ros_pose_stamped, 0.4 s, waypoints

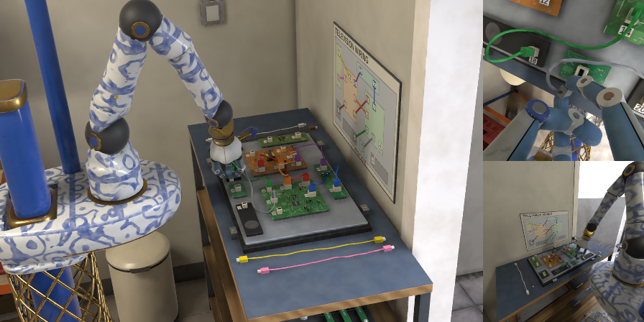R 377 51 98, 13 38 -92, -21 -89 -40, 21, tips 0 29 102, 13 4 150, -12 4 149. Base. Camera 106 -1582 1053, 16 86 -49, 97 -22 -6
pose: {position: {x: 0.3771, y: 0.0508, z: 0.0977}, orientation: {x: -0.972, y: 0.114, z: -0.044, w: 0.199}}
gripper: {position: 0.0212}
thumb: {thumb_x: 0.0000, thumb_y: 0.0287, thumb_z: 0.1025}
index: {index_x: 0.0134, index_y: 0.0042, index_z: 0.1498}
middle: {middle_x: -0.0124, middle_y: 0.0037, middle_z: 0.1494}
base: {forward: 0.0000, left: 0.0000, turn_left: 0.000}

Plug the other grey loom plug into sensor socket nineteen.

pose: {position: {x: 0.3629, y: 0.0412, z: 0.1025}, orientation: {x: -0.946, y: 0.021, z: -0.007, w: 0.324}}
gripper: {position: 0.0066}
index: {index_x: -0.0007, index_y: 0.0022, index_z: 0.1437}
middle: {middle_x: 0.0011, middle_y: 0.0021, middle_z: 0.1436}
base: {forward: 0.0000, left: -0.0001, turn_left: 0.000}
